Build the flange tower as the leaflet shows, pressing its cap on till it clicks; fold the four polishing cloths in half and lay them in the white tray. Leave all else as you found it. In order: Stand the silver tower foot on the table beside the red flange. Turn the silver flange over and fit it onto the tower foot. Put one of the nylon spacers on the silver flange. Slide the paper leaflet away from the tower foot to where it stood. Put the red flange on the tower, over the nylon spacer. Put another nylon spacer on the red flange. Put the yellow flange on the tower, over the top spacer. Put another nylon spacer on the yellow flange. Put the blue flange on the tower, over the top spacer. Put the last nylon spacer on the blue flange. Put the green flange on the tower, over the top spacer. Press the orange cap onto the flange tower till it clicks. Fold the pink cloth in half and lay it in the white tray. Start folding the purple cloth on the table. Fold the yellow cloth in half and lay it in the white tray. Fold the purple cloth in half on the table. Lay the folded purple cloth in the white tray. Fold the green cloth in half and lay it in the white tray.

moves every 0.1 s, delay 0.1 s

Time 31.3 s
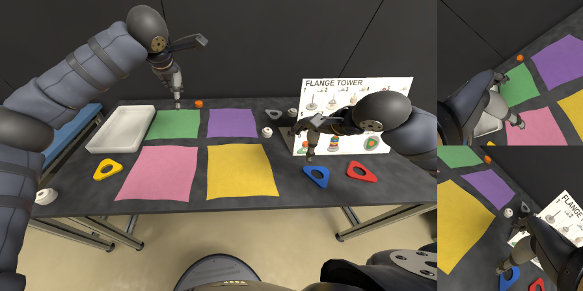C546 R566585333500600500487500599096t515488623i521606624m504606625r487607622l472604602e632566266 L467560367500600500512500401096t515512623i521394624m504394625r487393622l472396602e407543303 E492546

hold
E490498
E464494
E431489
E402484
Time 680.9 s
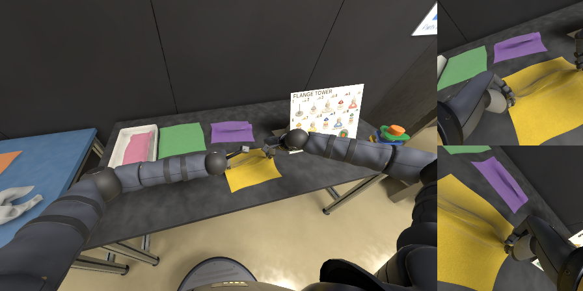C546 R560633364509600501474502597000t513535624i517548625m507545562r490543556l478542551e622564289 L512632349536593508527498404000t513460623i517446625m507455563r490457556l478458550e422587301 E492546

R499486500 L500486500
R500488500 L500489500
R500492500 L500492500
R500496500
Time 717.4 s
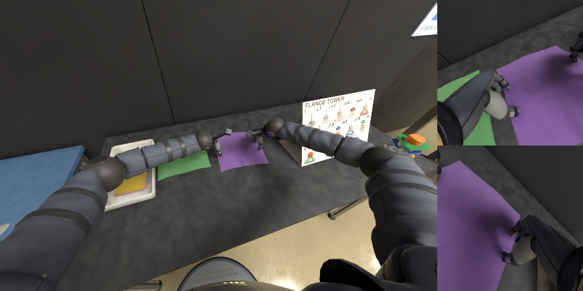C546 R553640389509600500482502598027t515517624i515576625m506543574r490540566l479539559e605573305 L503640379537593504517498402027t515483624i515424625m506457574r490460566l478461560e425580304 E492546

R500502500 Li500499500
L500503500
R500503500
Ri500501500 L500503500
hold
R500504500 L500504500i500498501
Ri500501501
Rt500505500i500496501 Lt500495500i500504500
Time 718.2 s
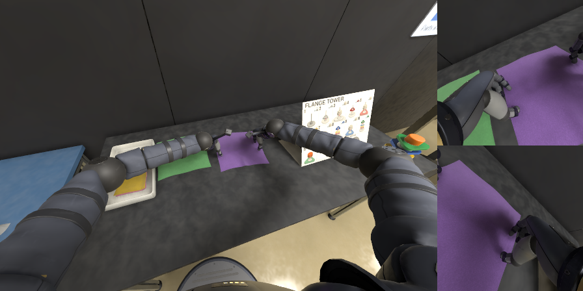C546 R553641389509600500482501598027t515517624i515576625m506543574r490540566l479539559e604574305 L503640380537593505518498402027t515483624i515424625m506457574r490460566l478461560e426581305 E492546

Li500505500
Rt500505500i500494500
Rt500501500i500497500 L500505500t500496500i500505500
Rt500508499i501490498m500501499r500500499l500501499 Li500505499
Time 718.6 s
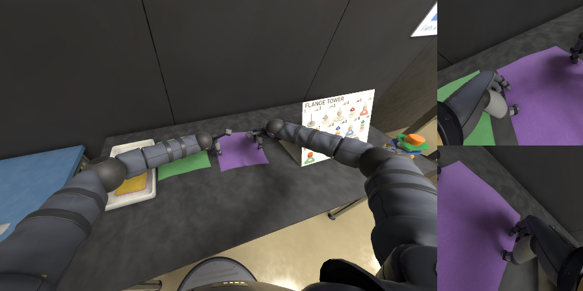C546 R553640389509600501482501598022t515521624i515574626m506543574r490540566l479539559e604574305 L502640380537593505518499402022t515478624i515426626m506457574r490460566l478461560e426581305 E492546

Rt501515497i502482496m500500497r500500497l500500498 Lt501489498i501512497m500500497r500500498l501499498
Rt502520495i503477494l501500497 Lt501483496i502520495r500500497
R501504499i503481495m500500497r500500497l501500497 Lt501483495i502521495m500500497l501499497
Rt501507498i501492498m500500497r500500497 Lt501486496m500500497r500500497
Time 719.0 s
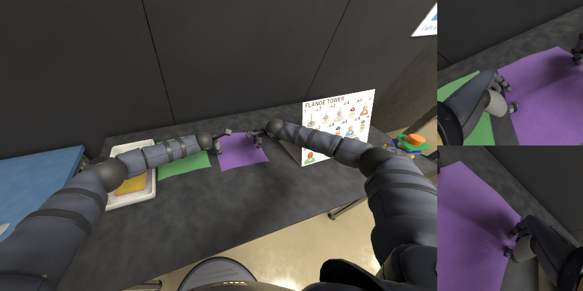C546 R553641389509600500482501598004t515533622i516561623m506543571r490540564l479539558e604574305 L502641380537593505518498402010t516470623i516435624m506457572r490460564l479460558e426581304 E492546

Rt500500501i500501502m500500497r500500497l500500498 Lt500495499i500502500m500500497r500500497l501500498
Rt500498501i499503502m500500497r500500497l500500498 Lt499507503i499492503m500500497l500500498
Rt499497502i499504502m500500497r500500497l500500498 Lt498509504i498491504m500500497r500500497l500500498
Rm500501498r500501498l500501498 Lt499507503i499494503r500499498
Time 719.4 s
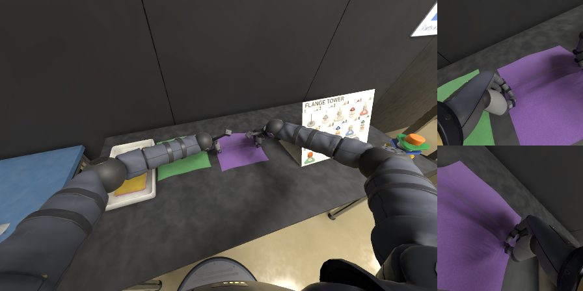C546 R553641389509600500482502598000t516537622i517555622m506543568r490540560l479539555e604574305 L502641380537593504518498402000t517460621i517445622m507457568r490460561l479460555e426581304 E492546

Rt499496502i499504502m500501500r500502500l500501500 Ll500499499
Rm500500502l500501501 L500503500500500500500t499502501i499499501m500500501r499499500
Rt499498501i499501501m500500503r500500502l500500502 Lt499502501i499498501r499500501l500500501
Rt500504499i500496499m500500502 Lt499503501i499497501m500500502r500500502
Rt501511497i502490497m500501499r499500500l500500499 L500503500m500500502r500500503l500501502
R501502500t501512496i502488496m500500497r499501498 Lm500500503
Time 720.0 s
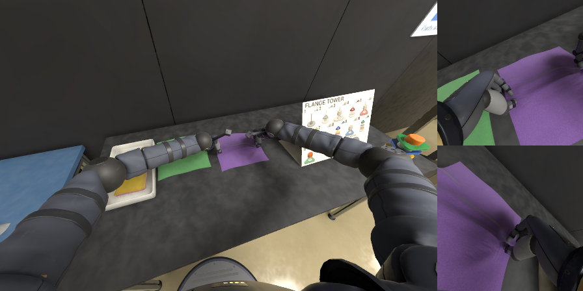C546 R553641389509600500482502598000t516537623i516556624m506544568r491541560l479540555e604574305 L503641380537593505517498402000t516464623i516442624m507457568r490459560l478460555e426581305 E492546

Rt501512496l501501498 Lr500500502l501501502
Rt501512496i501490496m500500497r500501497l501501498 Lm500500502r500500502
Rl500501498 Lm500500502
Ri502490496m500501498r500501498 Lt499504501i499496501l500500501
